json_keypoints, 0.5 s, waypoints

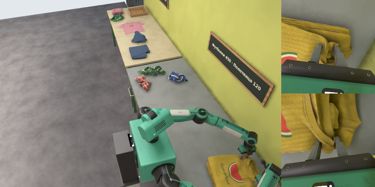R 721 -268 883, -5 8 -100, 100 -7 -6, 37. L 739 -66 884, -5 -10 -99, 100 -8 -5, 34. Base. Camera -109 -674 2297, 13 73 -68, 97 -23 -6
{"right": {"points": [727.0, -277.0, 1002.0, 692.5, -265.6, 884.2, 749.1, -269.7, 880.9]}, "left": {"points": [745.4, -54.0, 1003.1, 765.6, -68.5, 882.7, 712.2, -64.4, 885.2]}, "base": [0.0, 0.0, 0.000]}

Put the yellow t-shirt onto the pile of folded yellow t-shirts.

{"right": {"points": [734.0, -276.7, 999.3, 694.9, -265.4, 881.5, 761.5, -270.2, 877.9]}, "left": {"points": [753.1, -55.7, 1000.0, 777.2, -70.4, 879.2, 714.9, -65.6, 882.4]}, "base": [0.0, 0.1, 0.000]}
